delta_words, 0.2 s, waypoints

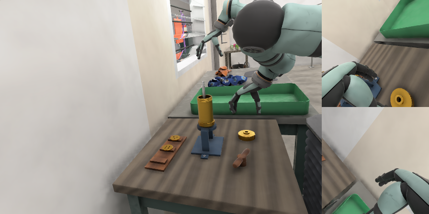R 211 97 952, 0 100 0, -96 0 30, 81, tips 13 -10 103, 18 89 104, 3 90 105. L 271 283 696, 0 100 0, 80 0 -60, 70, tips 13 2 105, 18 -81 105, 3 -81 106. Camera 391, -4 31 95, 99 14 0

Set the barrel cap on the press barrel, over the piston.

R right 0 tipaway 0 L down 39 tipaway 0 close 1t500500500i500500500m500500500
